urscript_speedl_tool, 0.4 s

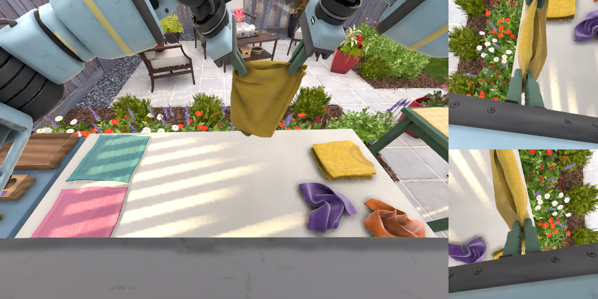R 180 179 424, -17 92 34, 0 -35 94, 7. L 47 182 421, 53 80 28, -1 34 -94, 7. Base. Head 0 52. Camera 1363, 0 78 62, 100 0 0

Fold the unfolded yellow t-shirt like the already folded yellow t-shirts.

speedl(in_tool([0.000, 0.000, 0.000, 0.00, 0.00, 0.00]), a=5) # right
rq_move(242) # right
speedl(in_tool([0.000, 0.000, 0.000, 0.00, 0.00, 0.00]), a=5) # left
rq_move(245) # left
set_base([0.000, 0.051, 0.000])
set_head([0.00, 0.00])
